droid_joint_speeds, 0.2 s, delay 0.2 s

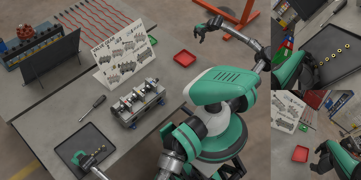R joints 124 87 -90 114 -102 85 -140, 472 -400 251, -1 0 -100, 97 -26 -1, 22, tips 15 21 124, 16 72 125, 6 44 74, -10 40 66, -21 39 60. L joints 139 124 -129 108 73 -57 -7, 381 546 1, 0 -1 -100, -100 -5 0, 5, tips 17 -32 106, 18 -59 108, 7 -45 62, -10 -43 56, -22 -42 51. Torso joints 227. Base. Camera -257 697 1404, 47 -38 -80, -65 -76 -2

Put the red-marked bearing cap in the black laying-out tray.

[0.01, 0.00, 0.01, 0.00, 0.01, 0.01, 0.00, 0.77, 0.000, 0.000, 0.000, 0.000, 0.000, 0.000, 0.000, 0.000, 0.000, 0.000, 0.000, 0.000, 0.000, 0.000, 0.000, 0.09, 0.05, 0.06, 0.05, -0.02, -0.15, 0.00, 0.87, 0.000, 0.019, 0.001, -0.001, -0.028, 0.000, 0.000, 0.002, 0.022, 0.000, 0.008, 0.019, 0.002, 0.003, 0.011, -0.003, 0.000, 0.000, 0.00]
